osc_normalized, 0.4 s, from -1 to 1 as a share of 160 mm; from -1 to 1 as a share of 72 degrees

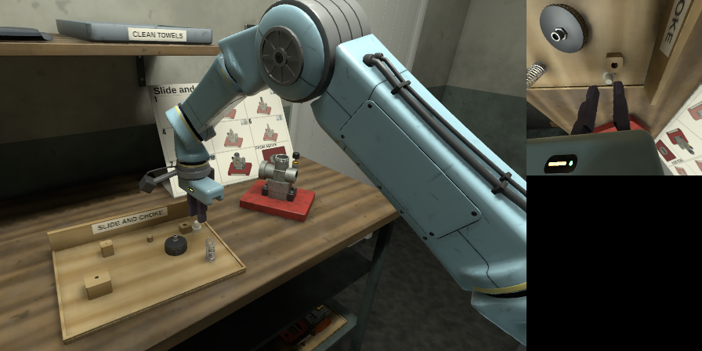R 668 72 54, 1 0 -100, 100 10 1, 22. Base. Camera 126 350 420, 69 -59 -42, -63 -77 6

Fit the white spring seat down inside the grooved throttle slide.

[-0.017, -0.003, -0.087, 0.000, 0.000, 0.000, 0.38, 0.000, 0.000, 0.000]
